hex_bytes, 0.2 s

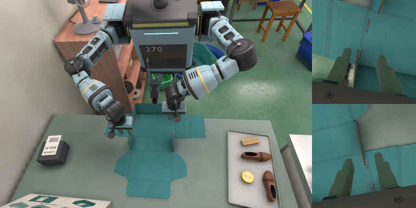R -232 816 455, 1 100 3, -100 1 7, 34. L 21 813 529, 1 100 7, -100 1 7, 40. Base. Camera 1280, -7 79 61, 100 9 0

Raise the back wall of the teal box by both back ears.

800800800800800800B13800800800800800800A1F7F57FF800
